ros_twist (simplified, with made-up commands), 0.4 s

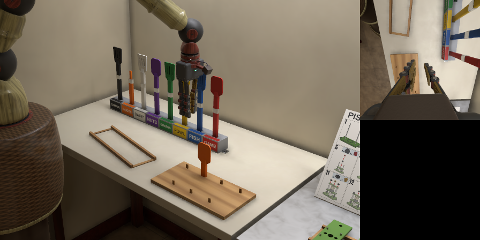R 503 -412 218, 0 2 -100, 100 -1 0, 26. Base. Camera -670 -1440 889, 67 61 -42, 67 -74 0

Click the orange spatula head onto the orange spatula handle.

twist: {linear: {x: -0.089, y: -0.208, z: -0.076}, angular: {x: 0.00, y: 0.00, z: 0.00}}
gripper: {position: 0.026}
cmd_vel: {linear: {x: 0.000, y: 0.000}, angular: {z: 0.000}}
